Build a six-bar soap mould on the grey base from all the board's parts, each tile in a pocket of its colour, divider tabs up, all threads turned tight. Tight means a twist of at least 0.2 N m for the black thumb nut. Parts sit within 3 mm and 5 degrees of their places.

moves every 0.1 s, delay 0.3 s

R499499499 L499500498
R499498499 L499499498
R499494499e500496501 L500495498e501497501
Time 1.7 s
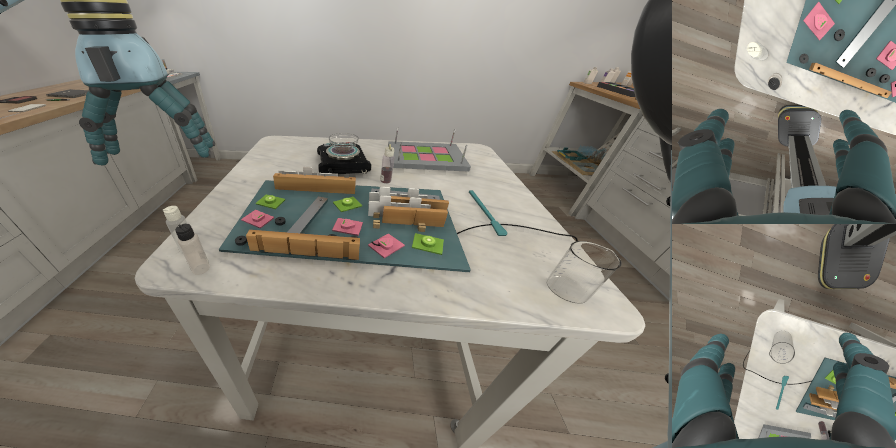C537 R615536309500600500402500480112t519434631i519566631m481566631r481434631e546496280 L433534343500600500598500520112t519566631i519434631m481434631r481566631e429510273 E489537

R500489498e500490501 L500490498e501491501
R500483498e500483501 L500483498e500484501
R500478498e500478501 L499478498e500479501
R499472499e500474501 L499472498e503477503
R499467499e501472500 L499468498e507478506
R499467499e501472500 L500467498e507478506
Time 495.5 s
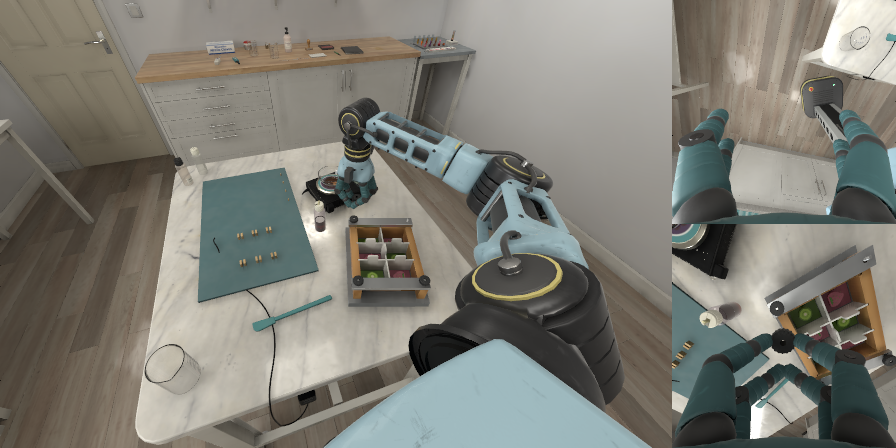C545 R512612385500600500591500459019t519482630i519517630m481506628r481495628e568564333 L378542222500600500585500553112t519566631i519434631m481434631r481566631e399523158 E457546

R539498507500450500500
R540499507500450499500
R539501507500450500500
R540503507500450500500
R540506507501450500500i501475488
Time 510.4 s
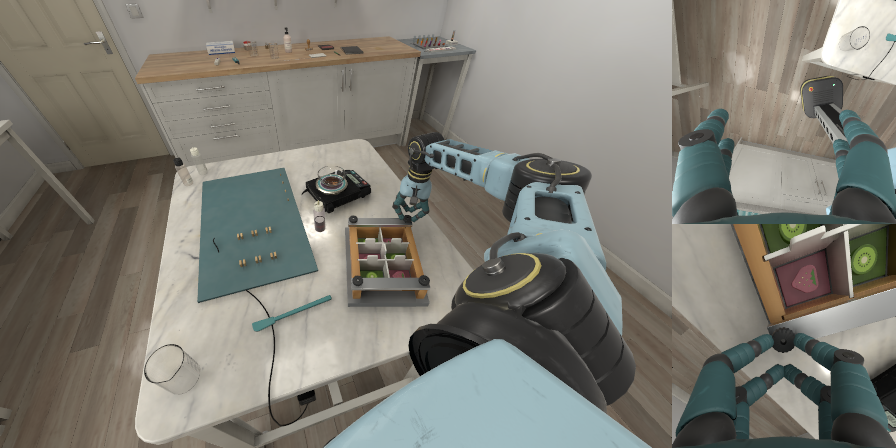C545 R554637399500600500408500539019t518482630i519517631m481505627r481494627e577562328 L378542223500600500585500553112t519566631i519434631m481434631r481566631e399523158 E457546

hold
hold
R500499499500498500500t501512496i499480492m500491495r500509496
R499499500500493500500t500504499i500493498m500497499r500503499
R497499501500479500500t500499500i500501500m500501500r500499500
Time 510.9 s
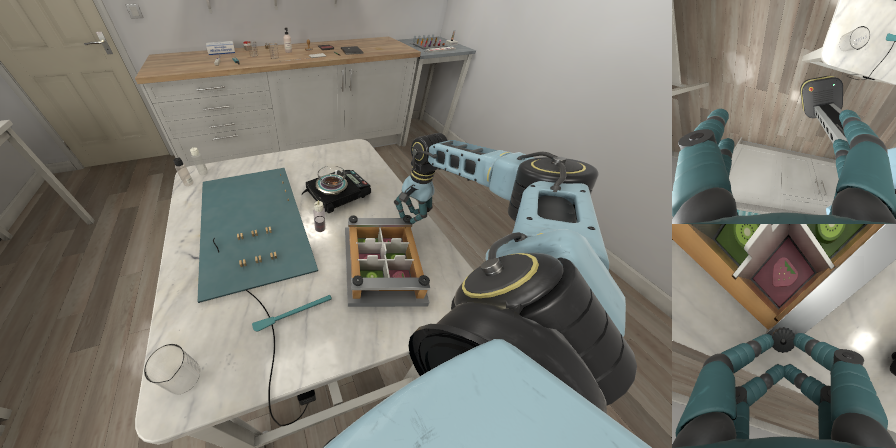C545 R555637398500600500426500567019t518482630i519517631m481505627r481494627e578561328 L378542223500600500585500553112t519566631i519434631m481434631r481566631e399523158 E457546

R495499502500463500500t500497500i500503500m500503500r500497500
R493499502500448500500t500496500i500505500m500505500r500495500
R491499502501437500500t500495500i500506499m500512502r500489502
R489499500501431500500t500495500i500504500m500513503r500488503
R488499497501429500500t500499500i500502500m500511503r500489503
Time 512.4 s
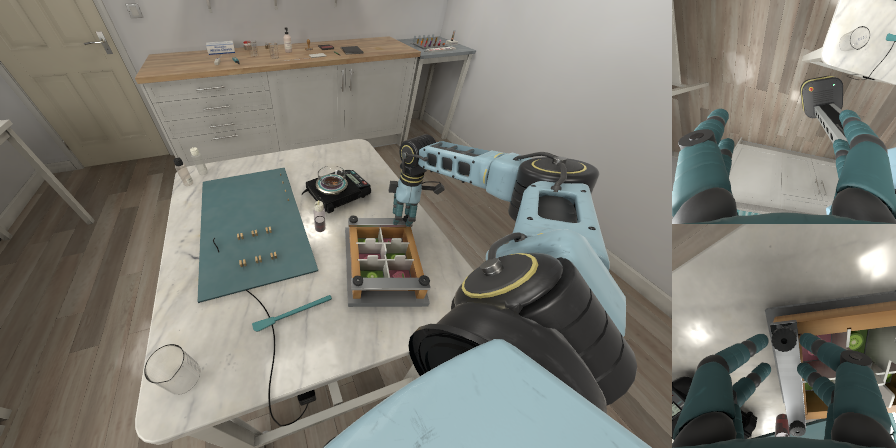C545 R547637395500600500499500400032t518476631i519524631m481523631r481477631e578561328 L378542223500600500585500553112t519566631i519434631m481434631r481566631e399523158 E457546

R508499491500428500500
R510500493500427500500
R511500495500427500500
R512500497500428500500
R512499500500428500500
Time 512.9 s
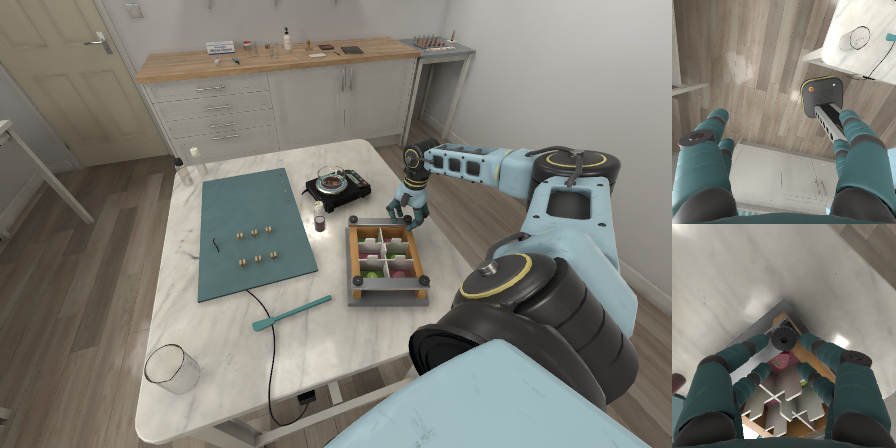C545 R550637391500600500585500447032t518476631i519524631m481523631r481477631e581557326 L378542223500600500585500553112t519566631i519434631m481434631r481566631e399523158 E457546

R511499502500428500500
R510499504500427500500
R509499506500427500500
R508499507500427500500
R506499508500432500500
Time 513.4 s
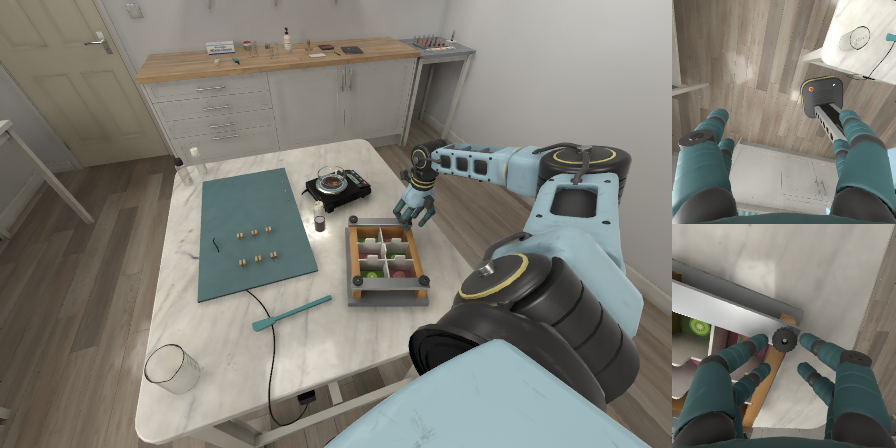C545 R554637390500600500589500546032t518476631i519524631m481523631r481477631e583555325 L378542223500600500585500553112t519566631i519434631m481434631r481566631e399523158 E457546

R503499506500451500500
R502499503500473500500
hold
hold
hold
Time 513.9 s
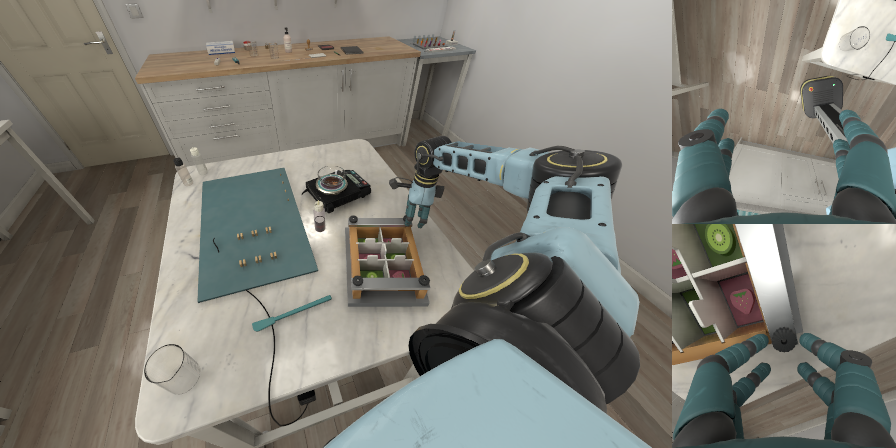C545 R557637393500600500518500598032t518476631i519524631m481523631r481477631e582557325 L378542223500600500585500553112t519566631i519434631m481434631r481566631e399523158 E457546

hold
Rt500504500i500494500m500495500r500505500
hold
Rt500504500i500494500m500495500
Rt500504500i500495499m500495500r500505500
Rt500504500i500499499
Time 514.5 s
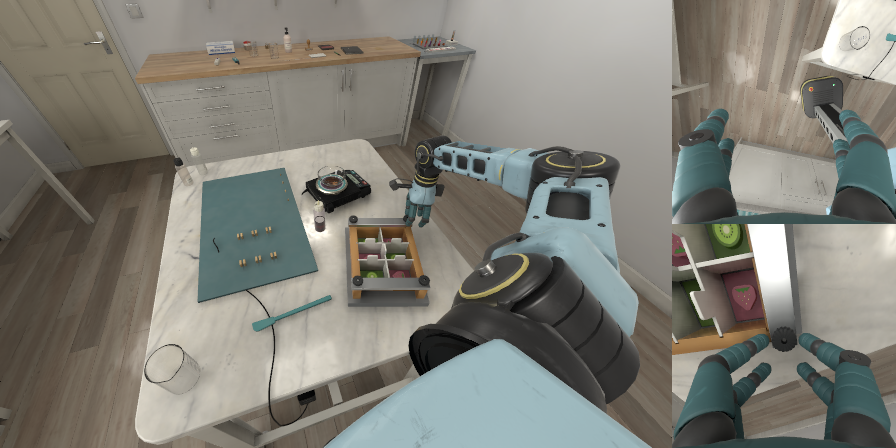C545 R557637394500600500513500599028t518478631i519522631m481521631r481479631e581557326 L378542223500600500585500553112t519566631i519434631m481434631r481566631e399523158 E457546

Rt500504499i500491497m500494498r500506498
Rt500513494i500477490m500481491r500519491
Rt500521490i500465482m500471483r500529484
R500499498500507500500t500521490i500465481m500475485r500525485
R499499495501520500500m500480488r500519488
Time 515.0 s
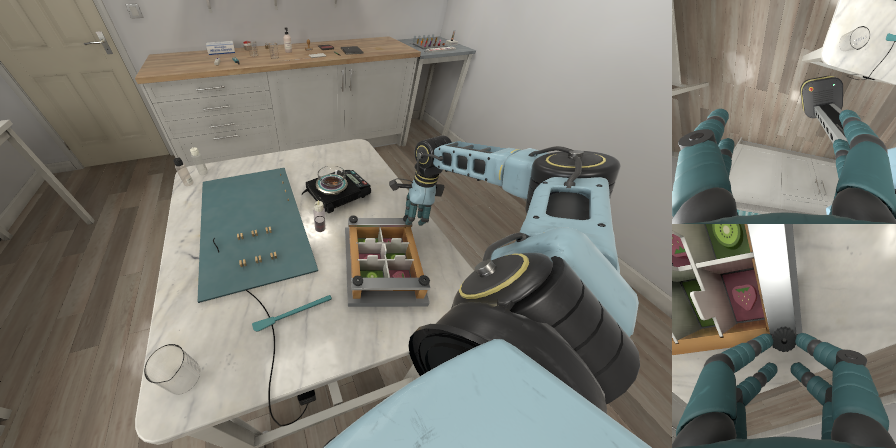C545 R557637394500600500513500599021t518482631i519519631m481514630r481486630e581557326 L378542223500600500585500553112t519566631i519434631m481434631r481566631e399523158 E457546

R498499493501538500500i500466482m500481489r500518489
R496499491500554500500t500520491i500467483m500482490r500518490
R494499490500565500500r500517490
R492499491500571500500t500519492i500468483m500483490
R490499492500573500500i500468484r500516491
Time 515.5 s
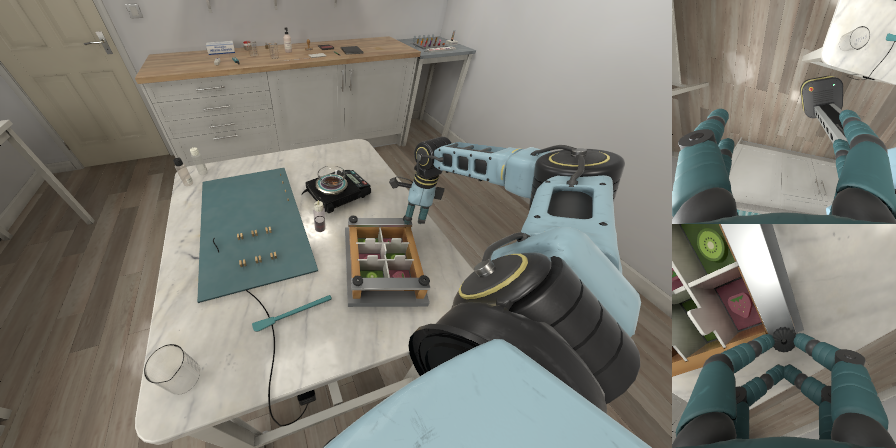C545 R556637393500600500539500592019t518483630i519518631m481505626r481495626e582556325 L378542223500600500585500553112t519566631i519434631m481434631r481566631e399523158 E457546

R489499494500574501500t501518492i500469484m500484491
R488499497500574501500
R488499499500574501500t500518493i500470485r500515492
R488499502500574500500m500485491
R489499504500574500500
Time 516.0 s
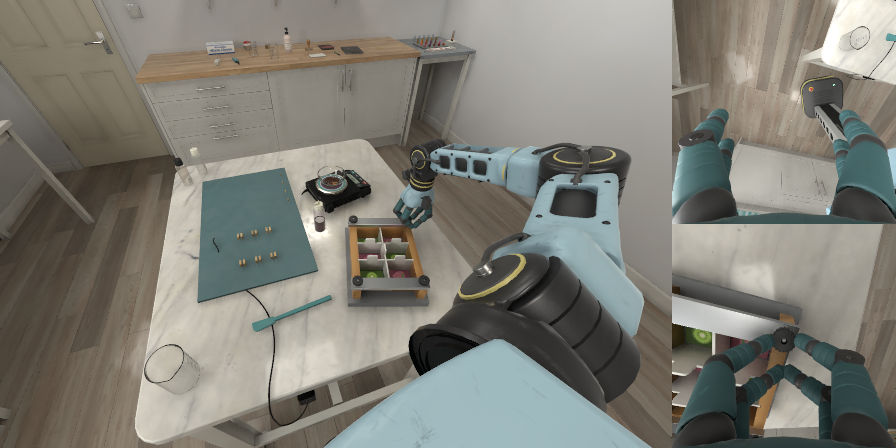C545 R553637390500600500599500516019t518483630i519518631m481505627r481494627e583555325 L378542223500600500585500553112t519566631i519434631m481434631r481566631e399523158 E457546

R491499506500574500500t500517493m500485492
R492499508500574500500
R495499509500574500500i500471486m500486492r500514492e490508507
R497499510500574500500
R499499510501574500500
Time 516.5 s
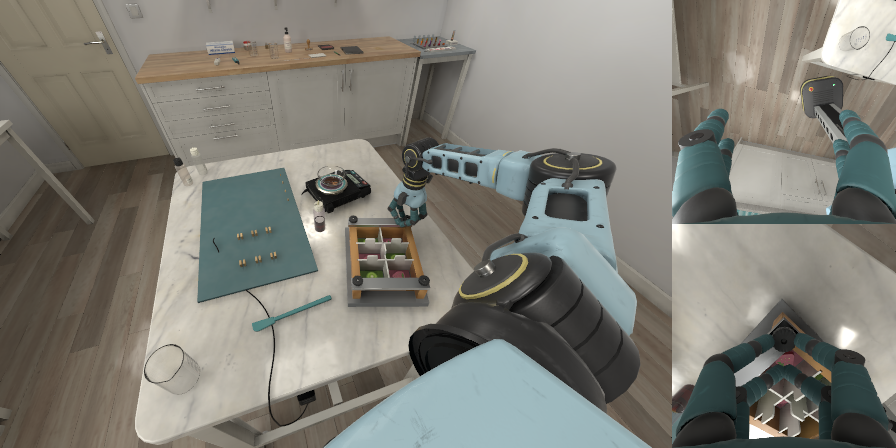C545 R548637392500600500562500422019t518483630i519518631m481505627r481494627e581558326 L378542223500600500585500553112t519566631i519434631m481434631r481566631e399523158 E457546

R502499510501574500500
R504499509500574500500
R506499508500574500500
R508499507500574500500
R510499505500574500500
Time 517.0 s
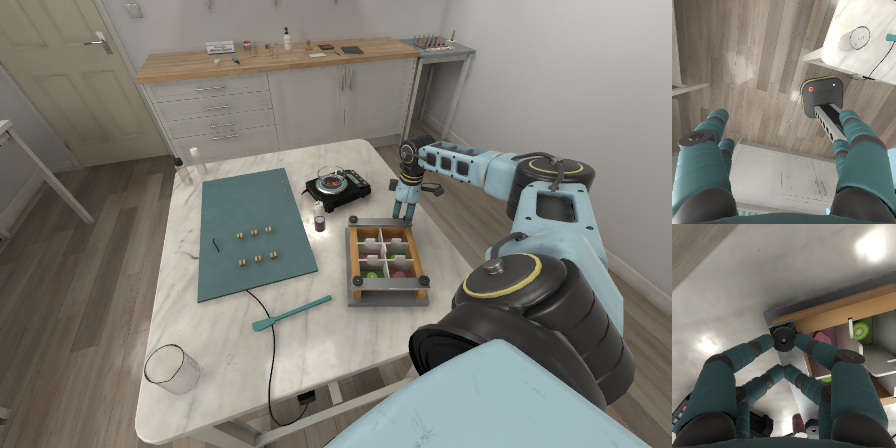C545 R548637396500600500462500407019t518483630i519518631m481505627r481494627e577561328 L378542223500600500585500553112t519566631i519434631m481434631r481566631e399523158 E457546

R511499502500574500500
R511499500500574500500
R511499498500574499500
R511499495500574499500
R509499495500562500500
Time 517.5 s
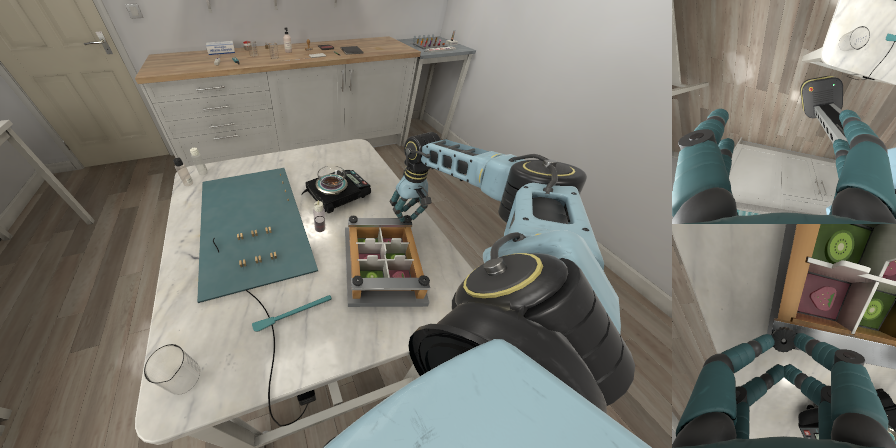C545 R552637399499600500401499487019t518483630i519517631m481505627r481494627e576563329 L378542223500600500585500553112t519566631i519434631m481434631r481566631e399523158 E457546

R505499496500539500500
hold
hold
R500499499500502500500
hold
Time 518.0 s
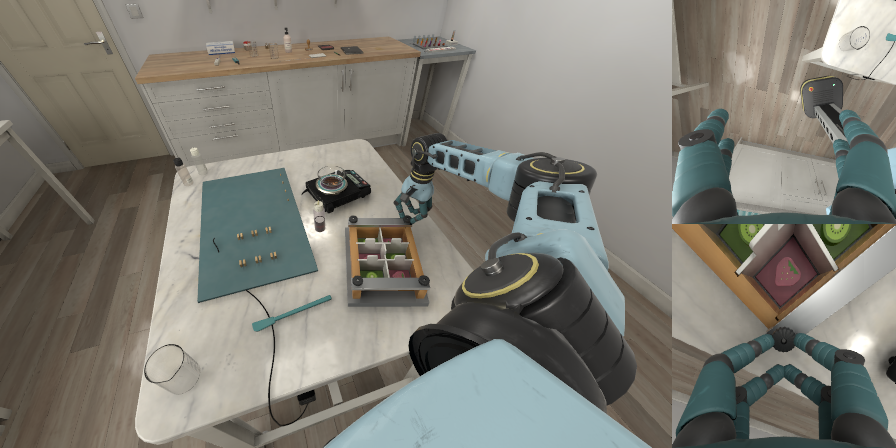C545 R555638398500600500425500566019t518483630i519517631m481505627r481494627e578561328 L378542223500600500585500553112t519566631i519434631m481434631r481566631e399523158 E457546

hold
R500499499500497500500t500513496i499478491m500490495r500510495
R499499500500492500500t500504499i500492498m500496499r500504499
R497499501500479500500t500499500i500501500m500501500r500499500
R495499502501464500500t500497500i500503500m500503500r500497500
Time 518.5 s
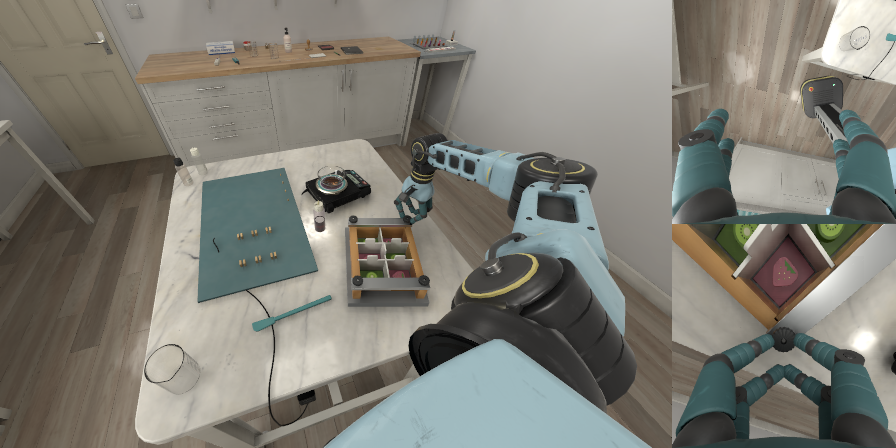C545 R555638398500600500427500568019t518482630i519517631m481505627r481494627e578561328 L378542223500600500585500553112t519566631i519434631m481434631r481566631e399523158 E457546

R492500502501448500500t500496500i500505500m500505500r500495500
R491499501501437500500t500495500i500505500m500512502r500489502
R489499500500431500500t500495500m500513503r500488503
R489499498500429500500t500499500i500501500m500511503r500489503
R489499495500428500500m500507502r500493502
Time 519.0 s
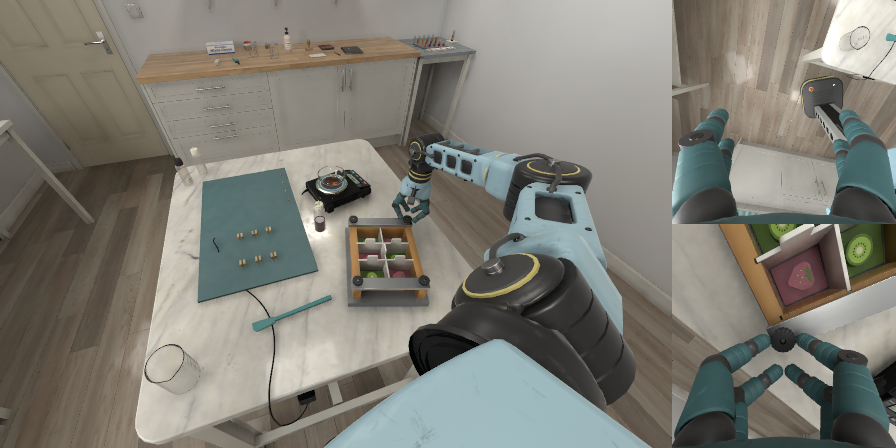C545 R553638399500600500404500530028t518478631i519521631m481509628r481490628e577562328 L378542223500600500585500553112t519566631i519434631m481434631r481566631e399523158 E457546

R490499493500428500500m500504501r500496501
R492499491500427500500
R494499490500427500500r500498500
R496499488500428500500m500501500
R498500487501428500500
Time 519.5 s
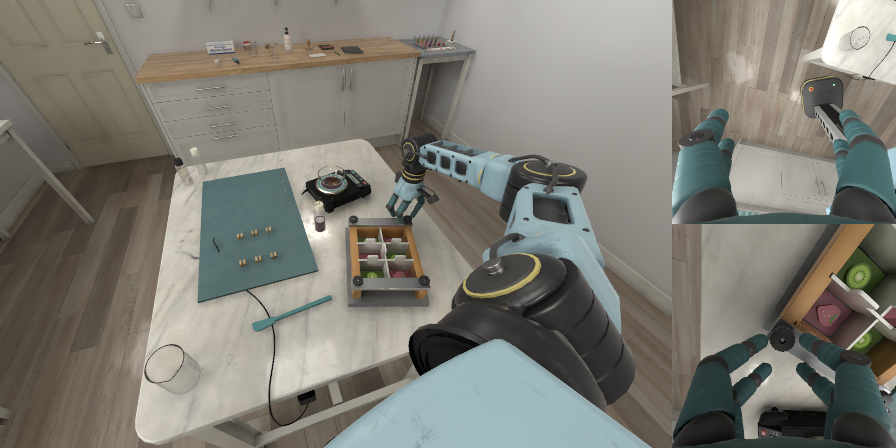C545 R549637398500600500425500434032t518476631i519524631m481522631r481478631e576563329 L378542223500600500585500553112t519566631i519434631m481434631r481566631e399523158 E457546

R500500487501428500500
R502499488500428500500
R504499488500428500500
R506499490500428500500
R509499491500427500500
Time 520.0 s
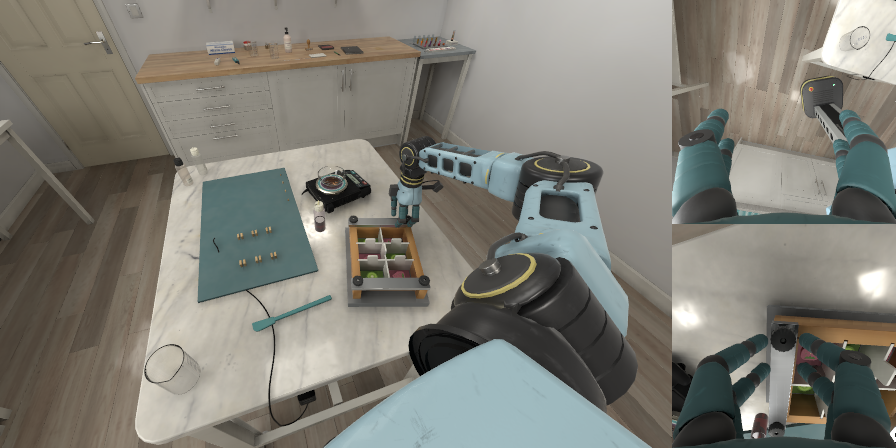C545 R548638393500600500519500402032t518476631i519523631m481523631r481476631e579560327 L378542223500600500585500553112t519566631i519434631m481434631r481566631e399523158 E457546

R510499493500427500500
R512499495500428500500
R512499497500428500500
R512499499500428500500
R511500501500427500500
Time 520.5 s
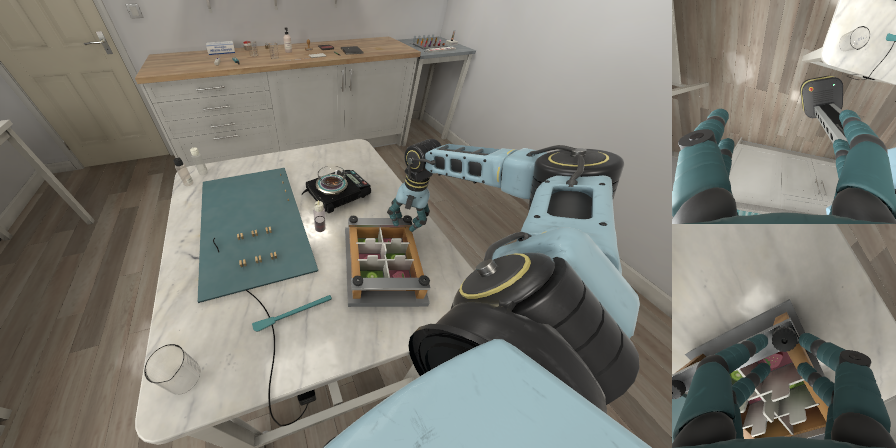C545 R550638390500600500594500466032t518476631i519523631m481523631r481476631e582556325 L378542223500600500585500553112t519566631i519434631m481434631r481566631e399523158 E457546

R510500504500427500500
R509499507500427500500
R508499508500428500500
R506499508500432500500
R503499506501451500500
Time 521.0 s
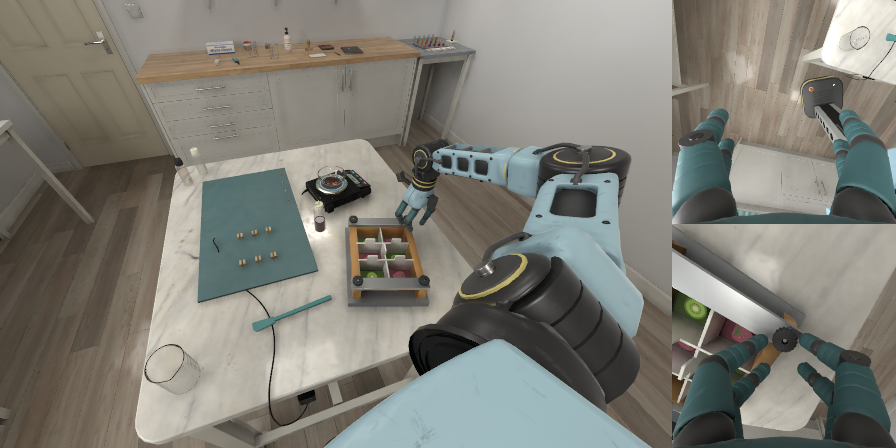C545 R555638391500600500577500564032t518476631i519523631m481523631r481476631e583555325 L378542223500600500585500553112t519566631i519434631m481434631r481566631e399523158 E457546

R502499503501472500500
hold
hold
hold
hold
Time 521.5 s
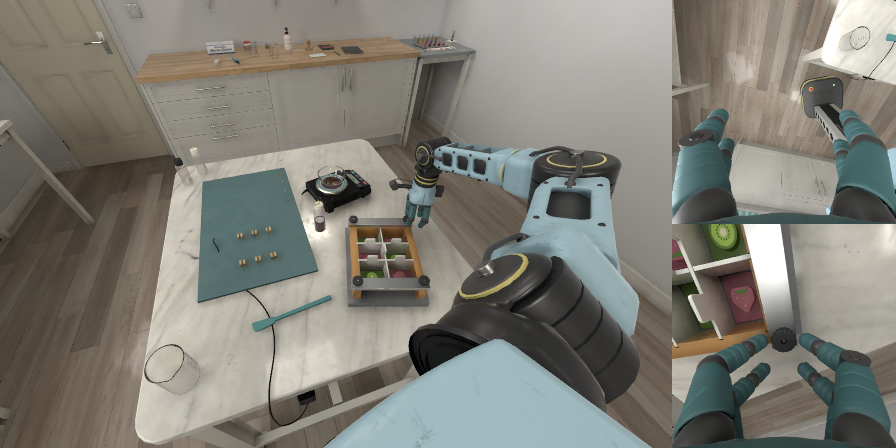C545 R557637394500600500514500599032t518476631i519523631m481523631r481476631e582557325 L378542223500600500585500553112t519566631i519434631m481434631r481566631e399523158 E457546

Rt500504500i500494499m500495500r500504500
hold
Rt500504500i500494500m500495500r500504500
Rt500504500i500499500m500495500r500504500
Rt500504500i500501500m500495500r500504500
Rt500499500m500495500r500504500
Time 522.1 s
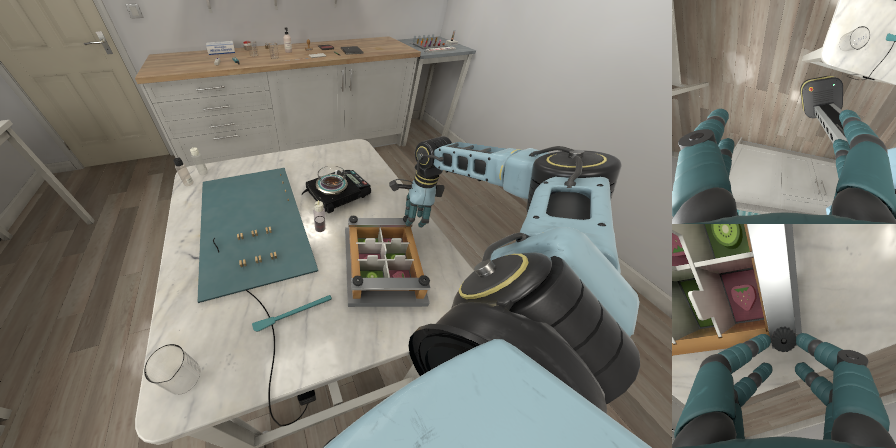C545 R557638394500600500513500599025t518479631i519520631m481520631r481479631e582557325 L378542223500600500585500553112t519566631i519434631m481434631r481566631e399523158 E457546

Rm500495500r500504500
Rm500495500r500504500
Ri500499500m500495500r500504500
Rm500495500r500504500
Rm500495500r500504500
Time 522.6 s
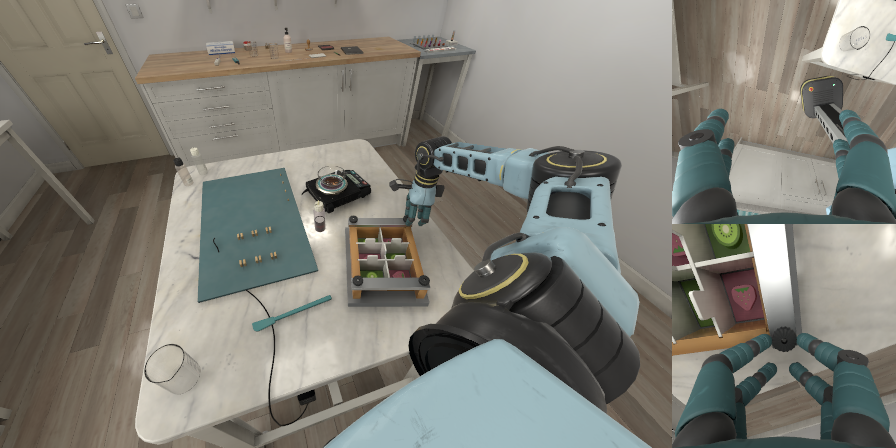C545 R557637394500600500513500599025t518480631i519521631m481513631r481485631e582557326 L378542223500600500585500553112t519566631i519434631m481434631r481566631e399523158 E457546

Rm500495500r500504500
Rr500504500
Rr500504500
Rr500504500
Rt500505499i500491497m500492496r500507497
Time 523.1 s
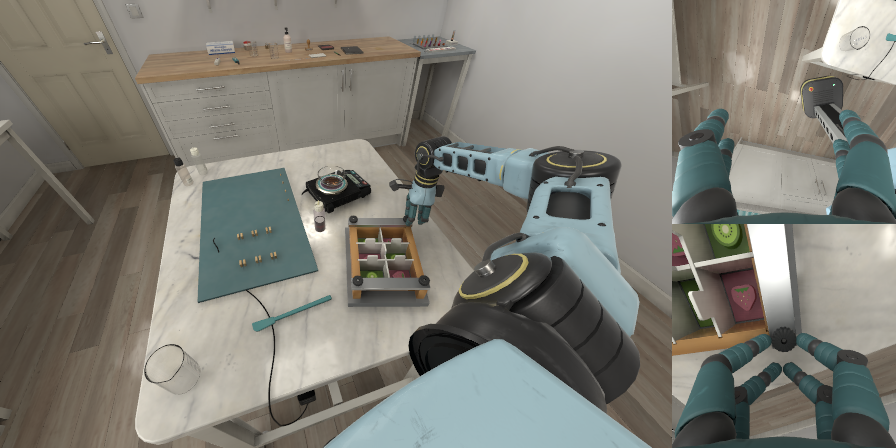C545 R557638394500600500513500599025t518479631i519520631m481506631r481490631e582557325 L378542223500600500585500553112t519566631i519434631m481434631r481566631e399523158 E457546

Rt500515494i500476490m500478487r500520488
Rt500523489i500465481m500467476r500531478
R500499497500508500500t500523489i500464479m500466474r500532476
R499499495500521500500r500532477
R498498493500538500500
R496498491500554500500
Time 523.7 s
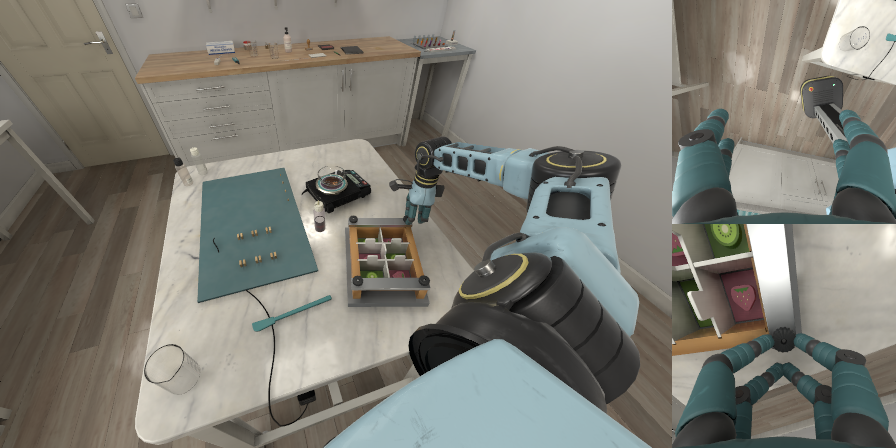C545 R557638394500600500513500599019t518483630i519518631m481504630r481494630e582557325 L378542223500600500585500553112t519566631i519434631m481434631r481566631e399523158 E457546

R494498490500566500500t501522490
R492499490500571500500
R490499492500574500500
R489499494500574500500
R488499497500574501500
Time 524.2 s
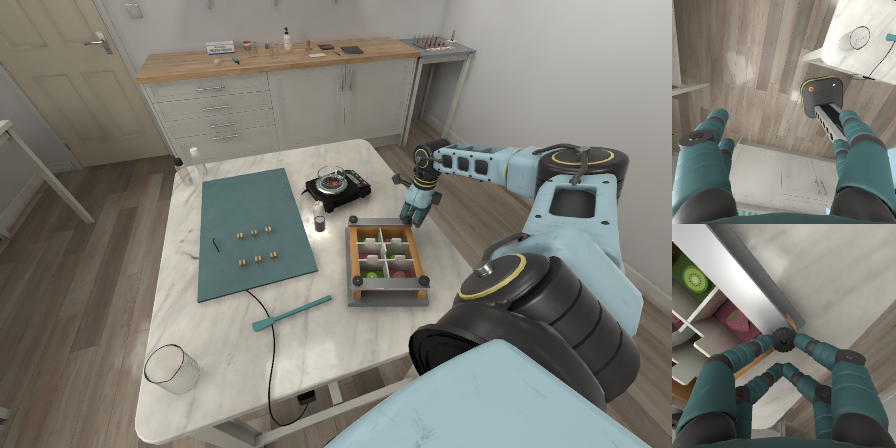C545 R555638391500600500571500571019t518483630i519518631m481503630r481494630e582555325 L378542223500600500585500553112t519566631i519434631m481434631r481566631e399523158 E457546

R488499499500574501500
R489499502500574501500
R490499504500575500500
R491499506500575500500
R493499508500575500500
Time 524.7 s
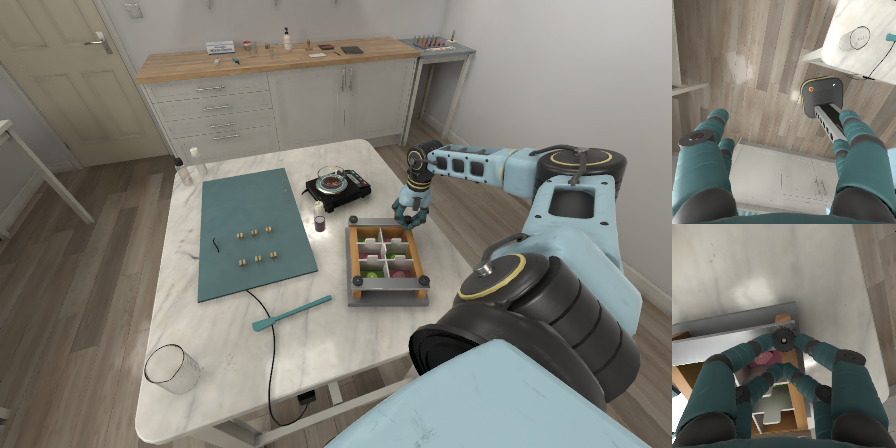C545 R551638390500600500596500473019t519483630i519517631m481503630r481494630e582556325 L378542223500600500585500553112t519566631i519434631m481434631r481566631e399523158 E457546

R495499509501574500500e492508505
R498499510501574500500e491507506
R500499510500574500500e491506505
R502498510500574500500
R505499509500575500500
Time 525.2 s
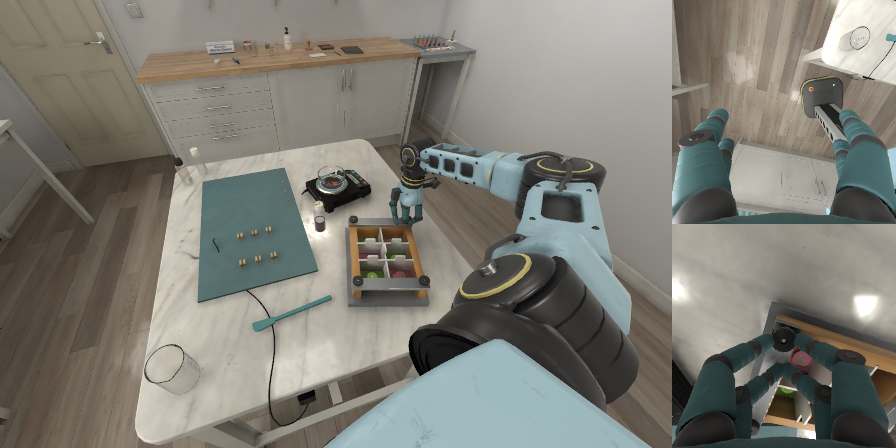C545 R548638393500600500523500403019t519483630i519517631m481503630r481494630e580560327 L378542222500600500585500553112t519566631i519434631m481434631r481566631e399523158 E457546

R507499508500575500500
R507498505500562500500
R504498502500539499500
R502498500
hold
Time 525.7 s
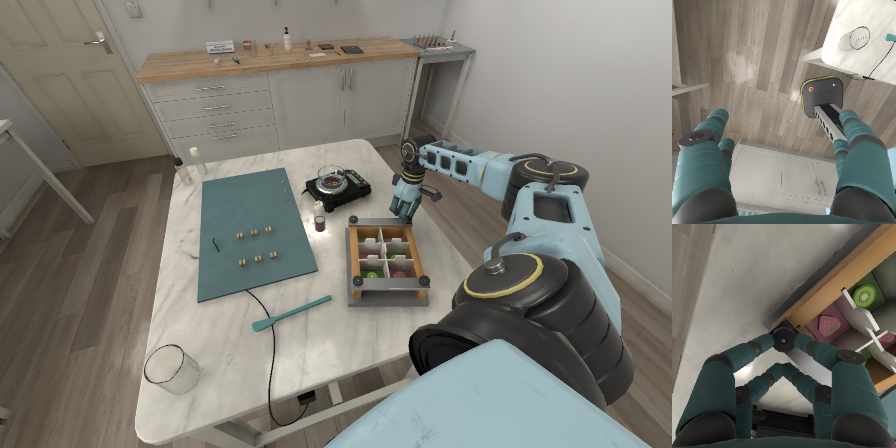C545 R549638398499600500426499432019t519483630i519517631m481503630r481494630e576562328 L378542222500600500585500553112t519566631i519434631m481434631r481566631e399523158 E457546

hold
hold
R501498499501510500500
R503498500501521500500
R504498500500529500500
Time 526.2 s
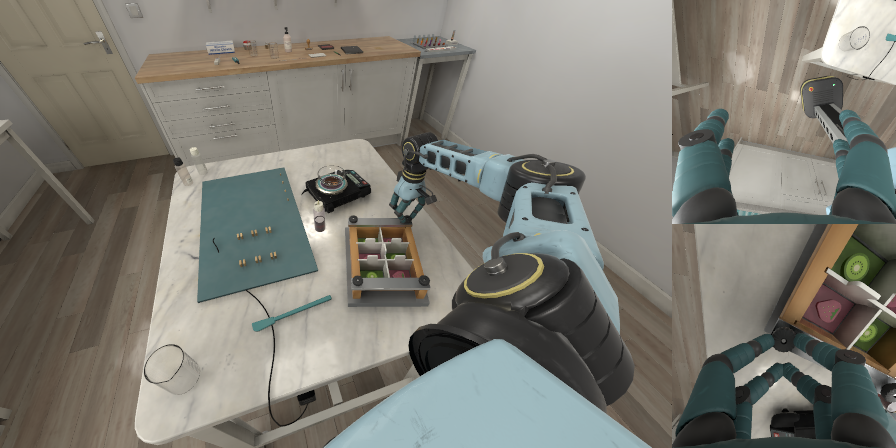C545 R550638398500600499412500452019t519483630i519517631m481503630r481494630e575563329 L378542222500600500585500553112t519566631i519434631m481434631r481566631e399523158 E457546

R505499500500531500500
R505499499500532500500
R505498499500532500500
R505498498500532500500
R505499498500532500500
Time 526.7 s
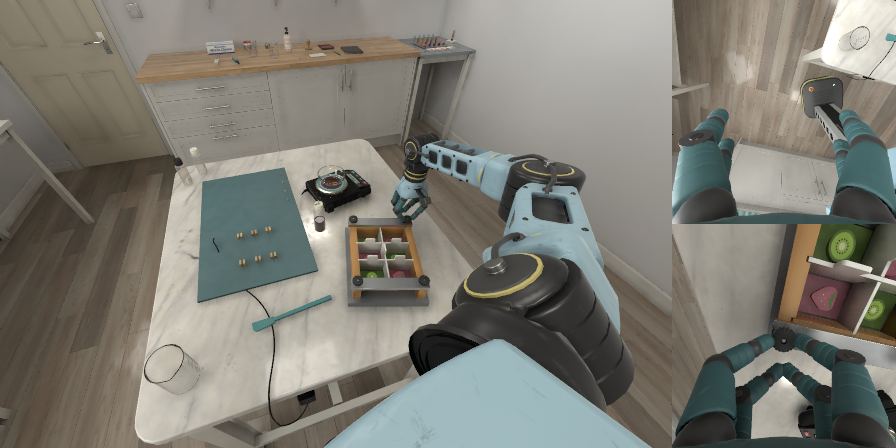C545 R551638399500600500402500481019t518483630i519517631m481503630r481494630e575563329 L378542223500600500585500553112t519566631i519434631m481434631r481566631e399522158 E457546

R505499497500533500500i501464479
R505498497500531500500
R503498498500522500500
R502498498
hold
